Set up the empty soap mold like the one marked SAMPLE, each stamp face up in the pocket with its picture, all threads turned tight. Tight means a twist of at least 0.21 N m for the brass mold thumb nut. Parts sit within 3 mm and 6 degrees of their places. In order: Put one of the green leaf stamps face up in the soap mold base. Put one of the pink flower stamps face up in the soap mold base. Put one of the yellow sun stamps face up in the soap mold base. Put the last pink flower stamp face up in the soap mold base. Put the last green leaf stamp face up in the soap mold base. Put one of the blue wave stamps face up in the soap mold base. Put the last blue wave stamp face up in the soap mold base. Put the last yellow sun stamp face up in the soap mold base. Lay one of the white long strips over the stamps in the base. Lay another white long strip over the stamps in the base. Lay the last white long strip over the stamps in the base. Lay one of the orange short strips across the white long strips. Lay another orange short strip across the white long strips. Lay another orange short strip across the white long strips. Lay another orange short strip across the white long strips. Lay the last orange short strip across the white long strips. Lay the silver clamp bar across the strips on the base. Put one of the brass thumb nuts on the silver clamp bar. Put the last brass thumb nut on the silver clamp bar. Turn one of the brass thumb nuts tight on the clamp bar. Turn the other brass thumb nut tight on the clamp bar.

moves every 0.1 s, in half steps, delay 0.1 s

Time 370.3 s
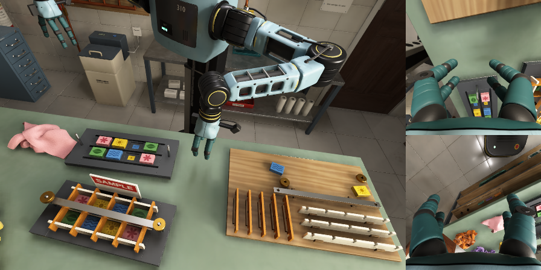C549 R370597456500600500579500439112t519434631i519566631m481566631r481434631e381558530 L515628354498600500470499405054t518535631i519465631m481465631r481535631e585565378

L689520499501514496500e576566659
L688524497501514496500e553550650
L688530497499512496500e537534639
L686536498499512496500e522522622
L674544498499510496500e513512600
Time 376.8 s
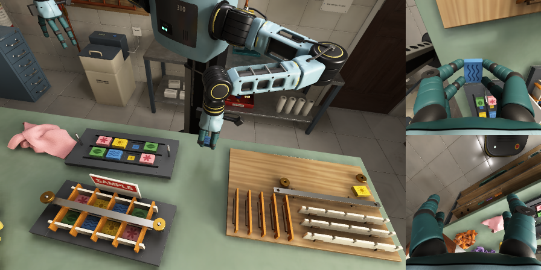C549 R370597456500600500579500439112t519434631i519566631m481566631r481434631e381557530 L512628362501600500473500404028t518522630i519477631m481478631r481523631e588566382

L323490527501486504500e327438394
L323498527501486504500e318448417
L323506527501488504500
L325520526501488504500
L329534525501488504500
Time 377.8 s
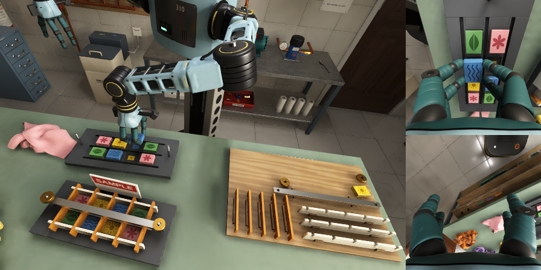C549 R369597456500600500579500439112t519434631i519566631m481566631r481434631e381558530 L452638370502600501488501401028t518522630i519477631m481478631r481523631e524558359

hold
hold
hold
hold
hold
hold
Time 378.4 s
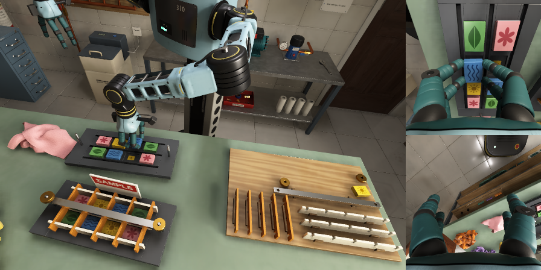C549 R369597456500600500579500439112t519434631i519566631m481566631r481434631e381558530 L450644370500600500488500401028t518522630i519477631m481478631r481523631e521562359

hold
L504498499
hold
hold
L504500501
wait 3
L502506500508500492500
L501512498515502486500
L501518498515502486500
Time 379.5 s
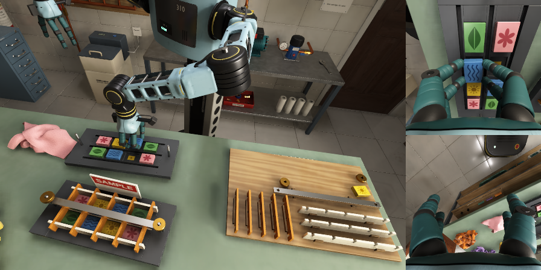C549 R369597456500600500579500439112t519434631i519566631m481566631r481434631e381558530 L450644370502600502488502401028t518522630i519477631m481478631r481523631e521562359

L502518500
L501514498
hold
L500502498
L499500496499500502500e492496500
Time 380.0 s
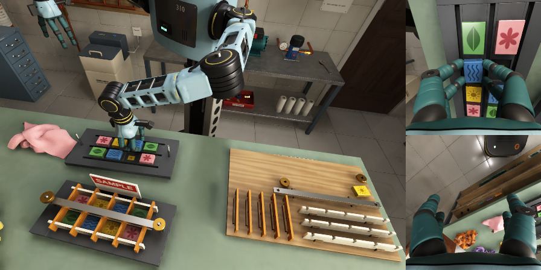C549 R369597456500600500579500439112t519434631i519566631m481566631r481434631e381558530 L450647370507599508488509401028t518522630i519477631m481478631r481523631e518565360

L500502498493500506500
L502504501490500511500
L505504505488500511500
L507504504490500511500
hold
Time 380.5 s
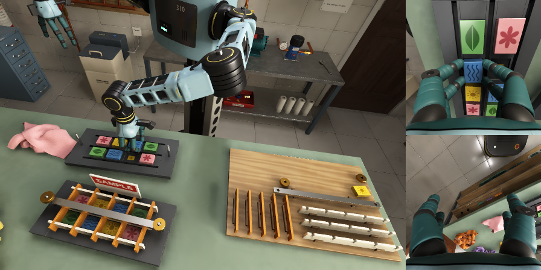C549 R369597456500600500579500439112t519434631i519566631m481566631r481434631e381558530 L450648370502600503487503401028t518522630i519477631m481478631r481523631e519563360

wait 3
Lt500493498i500512496m500513496r500488496
L502498501t500498500i500504499m500504499r500496499
Lt500501500i500499500m500499500r500501500
L502494500t500503500i500497500m500497500r500503500
L502484500t500505500i500495500m500495500r500505500
L502472500t500512500i500488500m500487500r500512500
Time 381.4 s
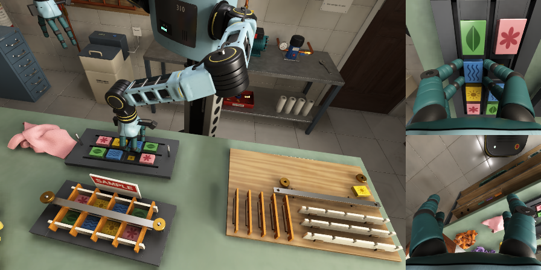C549 R369597456500600500579500439112t519434631i519566631m481566631r481434631e381558530 L450648370500600501487501401032t518524631i519475631m481476631r481525631e520563359

L502452501t500510500i500491500m500489500r500509500
L502432501m500493500
L502404501
L502386501
L502386500
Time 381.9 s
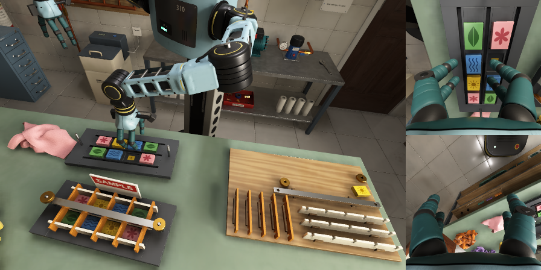C549 R369597456500600500579500439112t519434631i519566631m481566631r481434631e381558530 L450638370500600501487501401053t518535631i519465631m481465631r481534631e522559359

L502404501
L504436499
hold
hold
hold
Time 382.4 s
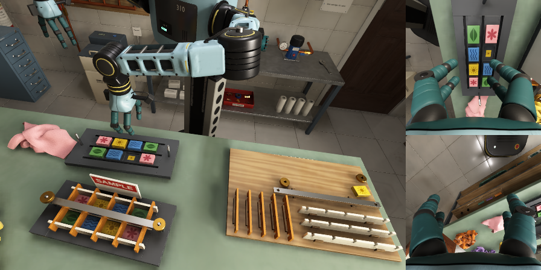C549 R369597456500600500579500439112t519434631i519566631m481566631r481434631e381558530 L450621370500600501487501401053t518535631i519465631m481465631r481535631e525552359

L502498501
hold
B499504500
B498516500
B496532501
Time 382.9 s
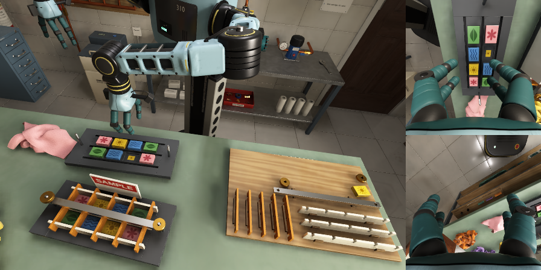C549 R370597456500600500579500439112t519434631i519566631m481566631r481434631e382558530 L450620370501600501487501401053t518535631i519465631m481465631r481535631e525552359

B494545501
B492551502
B493551502
B494543501
B496529500
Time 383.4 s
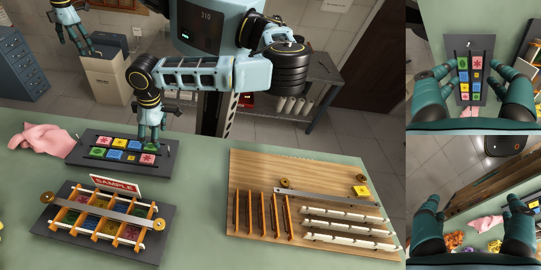C549 R393596442500600500579501439112t519434631i519566631m481566631r481434631e401557518 L474620356500600501488501401053t518535631i519465631m481465631r481535631e545552348

hold
hold
hold
hold
hold
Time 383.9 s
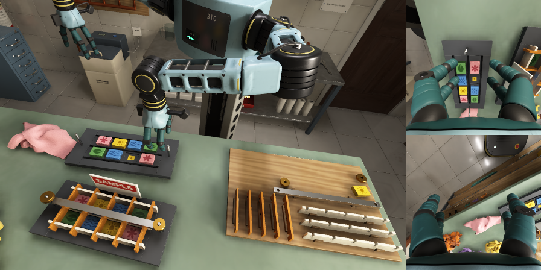C549 R394597441501600500579500439112t519434631i519566631m481566631r481434631e407558515 L476620355501600501488501401053t518535631i519465631m481465631r481535631e551552345

hold
hold
hold
L504500501
L524500498
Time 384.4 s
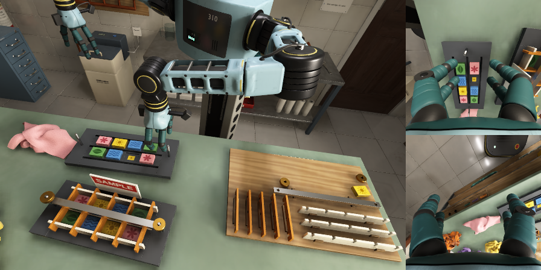C549 R395597441500600500579500439112t519434631i519566631m481566631r481434631e407558515 L477620355500600501488501401053t518535631i519465631m481465631r481535631e551552345

L554502494500498500500
L590506489
L618508485500496500500
L644512483500496500500
L662514481500494500500
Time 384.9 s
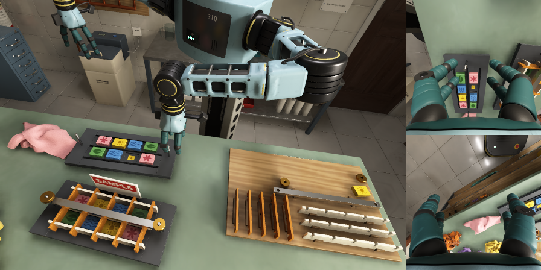C549 R395597441500600500579500439112t519434631i519566631m481566631r481434631e407558515 L490621353500600500489500401053t518535631i519465631m481465631r481535631e562552344

L672514480
L678516481501494498500
L678516481501494498500
L678516481
L676516481501494498500
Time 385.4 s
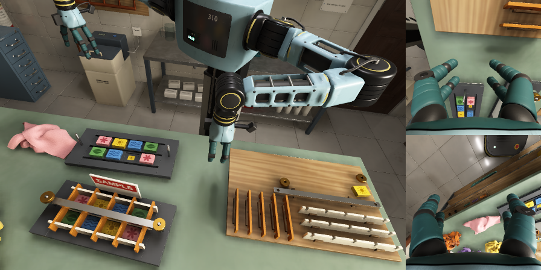C549 R396597441500600500579500439112t519434631i519566631m481566631r481434631e407558515 L524624348499600500493500400054t518535631i519465631m481465631r481535631e597559353

L678518481e625564641
L678518481499494496500e605562650
L678520481499494496500e583556653
L679520483e562548650
L678520481501494498500e542538638
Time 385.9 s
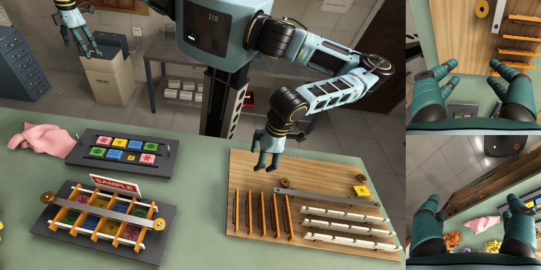C549 R396597441500600500579500439112t519434631i519566631m481566631r481434631e407558515 L558628343499600500496500400054t518535631i519465631m481465631r481535631e622571380

L678520481500494498500e527526623
L678522481500494498500e516516605
L680522480499494496500e510508586
L680524480499494496500e505504567
L680524480499494496500e502500545
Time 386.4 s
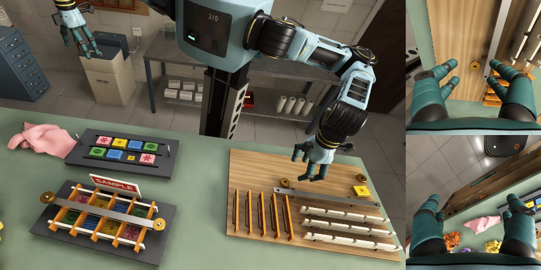C549 R396597441500600500579500439112t519434631i519566631m481566631r481434631e407557514 L593632339499600500500500400054t518535631i519465631m481465631r481535631e629577405

L680526480e501500531
L678528481500494498500e500500510
L676530481e500502498
L664532482499494496500e500500482
L646534484e498502474
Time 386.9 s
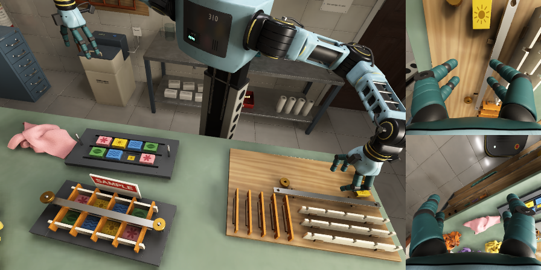C549 R396597441500600500579500439112t519434631i519566631m481566631r481434631e407558514 L627637334498600501504501400054t518535631i519465631m481465631r481535631e629577410

L616536487497496497500
L586536492
L552526496
L529514499
hold
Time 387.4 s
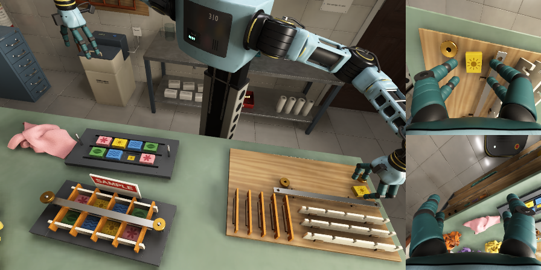C549 R396597440500600500579500439112t519434631i519566631m481566631r481434631e407557514 L646644332499600500506500400054t518535631i519465631m481465631r481535631e629578405

L504500501
hold
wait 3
L499500502
L497500503
hold
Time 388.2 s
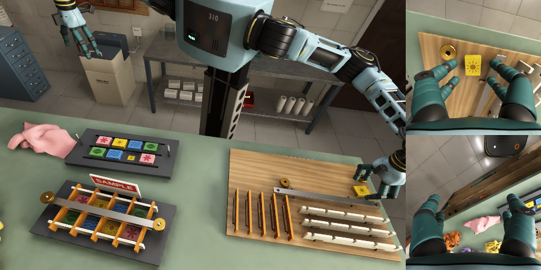C549 R396597440500600500579500439112t519434631i519566631m481566631r481434631e407557514 L647644332500600500506500400054t518535631i519465631m481465631r481535631e628578405

hold
hold
L499496502500484500500
L499494506500468500500
L496492509500446500500e500504510
L494492512500430500500e499508515
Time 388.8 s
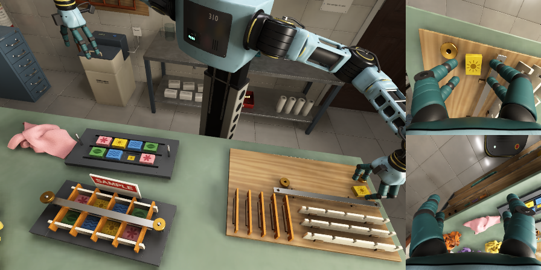C549 R396597440500600500579500439112t519434631i519566631m481566631r481434631e407557514 L647644332500600500512500401054t518535631i519465631m481465631r481535631e629578405

L495496514500420500500e499512513
L495504514500418500500e499510513
L497516513500430500500e498512509
L496528509500448500500
L497534507500468500500
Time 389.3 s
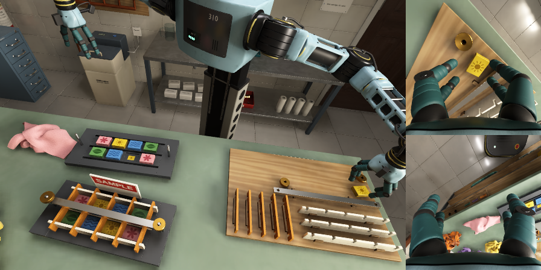C549 R396597441500600500579500439112t519434631i519566631m481566631r481434631e407557514 L646644334500600500558500419054t518535631i519465631m481465631r481535631e628580408

L499536504
L499526504
hold
L490504509
L481500515
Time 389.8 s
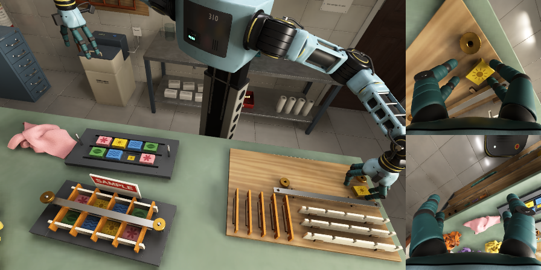C549 R396597440500600500579500439112t519434631i519566631m481566631r481434631e407557514 L646650335500600500569500428054t518535631i519465631m481465631r481535631e628581408

L472500521
L469498524
L469498524e498508527
L472496519e499506521
L482488512
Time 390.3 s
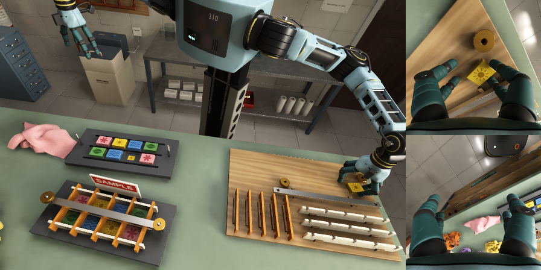C549 R396597441500600500579500439112t519434631i519566631m481566631r481434631e407557514 L641650338501600500569499428054t518535631i519465631m481465631r481535631e628581412

L491478506500502502500
L500474500500514502500
L503478495500530500500
L504482493500550500500e504488489
L506484490500566500500e503490487
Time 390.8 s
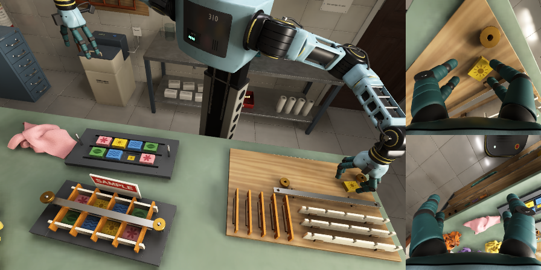C549 R396597441500600500579500439112t519434631i519566631m481566631r481434631e407557514 L639647339500600500565500424054t518535631i519465631m481465631r481535631e628580414

L506486488500576500500e503490485
L506488488500578500500e503490485
L506492490500570500500e502492489
L504494493500556500500
L503498495500536500500
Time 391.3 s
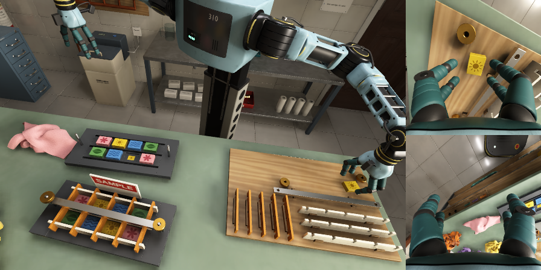C549 R396597440500600500579500439112t519434631i519566631m481566631r481434631e407557514 L640645337500600500522500402054t518535631i519465631m481465631r481535631e629578412

hold
hold
hold
hold
L502514501t500495500i500505500m500505500r500495500
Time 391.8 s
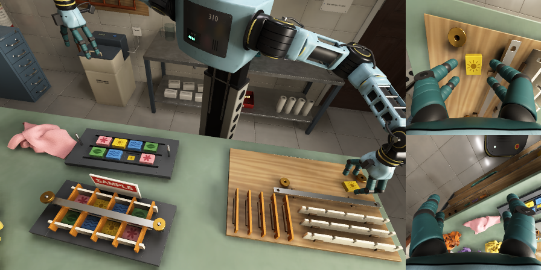C549 R396597440500600500579500439112t519434631i519566631m481566631r481434631e407557514 L640644336500600500506500400054t518535631i519465631m481465631r481535631e629578411

L504530501500498500500
L504536501t500495500i500505500m500505500
L502532501t500495500i500505500m500505500r500495500
L500520502498498499500t500496500i500505500m500505500r500495500
Lt500496500i500505500m500505500
